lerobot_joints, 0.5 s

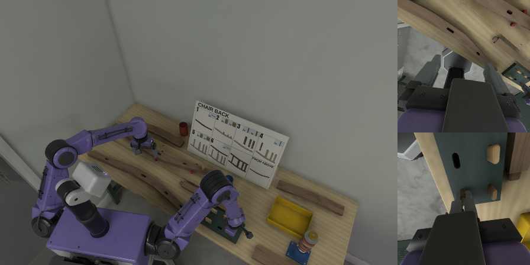R joints 150 28 -44 129 20 -14 -131, 260 -484 50, 0 0 -100, 92 -38 0, 9. L joints 146 -8 34 80 9 -81 61, 506 -3 293, 0 0 -100, 0 -100 0, 94. Torso joints 680. Base. Camera -237 -437 1381, 64 13 -76, 17 -99 -3
{"right_j1.pos": 150.3, "right_j2.pos": 27.5, "right_j3.pos": -44.0, "right_j4.pos": 128.8, "right_j5.pos": 20.2, "right_j6.pos": -14.1, "right_j7.pos": -130.7, "right_grip.pos": 9, "left_j1.pos": 146.2, "left_j2.pos": -7.8, "left_j3.pos": 34.3, "left_j4.pos": 79.9, "left_j5.pos": 9.3, "left_j6.pos": -80.8, "left_j7.pos": 61.1, "left_grip.pos": 100, "t1.pos": 680.1, "forward.pos": 0.0, "left.pos": 0.0, "turn_left.pos": 0.0}

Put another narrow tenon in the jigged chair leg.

{"right_j1.pos": 161.1, "right_j2.pos": 12.1, "right_j3.pos": -44.8, "right_j4.pos": 135.1, "right_j5.pos": 30.3, "right_j6.pos": -22.4, "right_j7.pos": -122.2, "right_grip.pos": 0, "left_j1.pos": 146.3, "left_j2.pos": -7.7, "left_j3.pos": 34.3, "left_j4.pos": 79.9, "left_j5.pos": 9.4, "left_j6.pos": -80.8, "left_j7.pos": 61.1, "left_grip.pos": 100, "t1.pos": 679.7, "forward.pos": 0.0, "left.pos": 0.0, "turn_left.pos": 0.0}
